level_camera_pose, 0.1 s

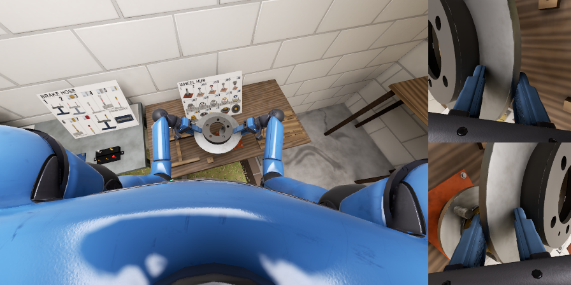R 135 733 382, -72 70 -1, -70 -72 1, 36. L -97 732 384, 71 70 -1, -70 71 -2, 36. Base. Camera 917, 0 92 40, 100 0 0
R534683346428570499430428501036 L476683346571570499430571498036 B500500500

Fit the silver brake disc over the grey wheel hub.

R540682348429571500429429500001 L485681348571571499429571500027
